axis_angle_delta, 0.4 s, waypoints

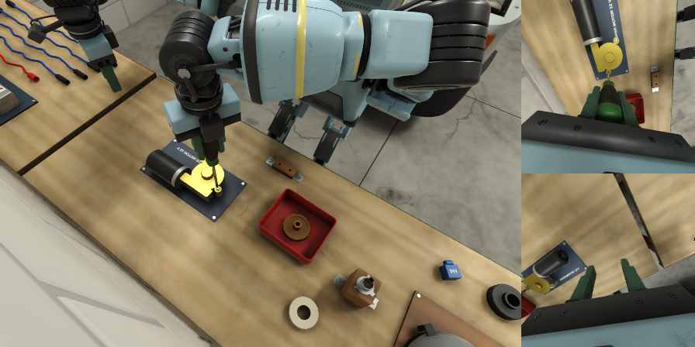R 470 -317 1024, 0 0 -100, -34 -94 0, 46. L 502 15 1052, 1 0 -100, -89 46 -1, 29. Base. Camera 726 272 1494, -45 -28 -85, -57 82 3

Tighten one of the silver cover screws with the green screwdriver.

right position: 0.0 0.0 0.0
left position: 0.0 0.1 -0.6; rotation: -0.01 -0.01 -1.00 29.5; gripper: 0.0
